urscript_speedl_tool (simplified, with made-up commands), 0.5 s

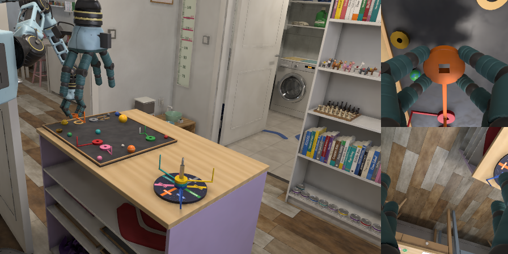R -217 182 697, 0 100 0, 30 0 95, 112, tips 19 -66 131, 19 66 131, -19 66 131, -19 -66 131. L -536 527 1452, 0 100 0, 68 0 73, 28, tips 19 22 131, 19 -23 131, -19 -22 131, -19 22 131. Base. Camera 1400, 3 35 94, 100 -9 0

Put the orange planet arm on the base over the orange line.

right: speedl(in_tool([0.008, 0.002, -0.004, 0.00, 0.00, 0.00]), a=5)
right: rq_move(0)
right: set_thumb([0.000, 0.000, 0.000])
right: set_index([0.000, 0.000, 0.000])
right: set_middle([0.000, 0.000, 0.000])
right: set_ring([0.000, 0.000, 0.000])
left: speedl(in_tool([0.006, -0.001, 0.001, 0.00, -0.01, 0.00]), a=5)
left: rq_move(225)
left: set_thumb([0.000, 0.000, 0.000])
left: set_index([0.000, 0.000, 0.000])
left: set_middle([0.000, 0.000, 0.000])
left: set_ring([0.000, 0.000, 0.000])
set_base([0.048, -0.023, 0.000])
